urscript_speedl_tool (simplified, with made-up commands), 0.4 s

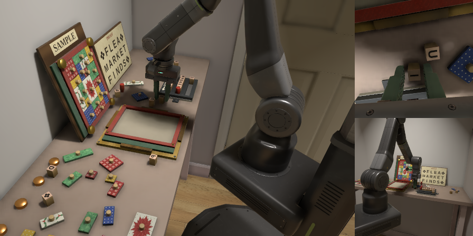R -16 547 888, 0 100 0, -96 0 27, 27. Camera 575, 4 58 81, 100 -7 0

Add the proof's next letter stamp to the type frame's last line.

speedl(in_tool([0.001, 0.000, 0.000, 0.00, 0.00, 0.02]), a=5)
rq_move(254)
